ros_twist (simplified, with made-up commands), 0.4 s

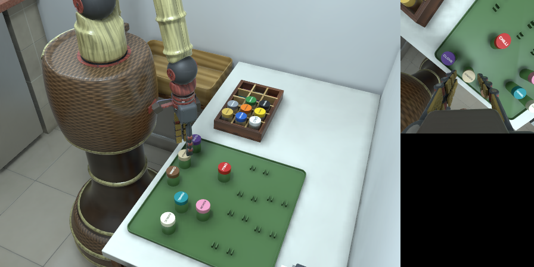R 396 -160 838, 1 2 -100, 66 -75 -1, 56. Camera 763 -1011 1702, -26 70 -66, 94 35 0

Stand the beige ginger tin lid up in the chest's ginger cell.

twist: {linear: {x: -0.006, y: -0.015, z: -0.019}, angular: {x: 0.01, y: 0.00, z: 0.00}}
gripper: {position: 0.056}
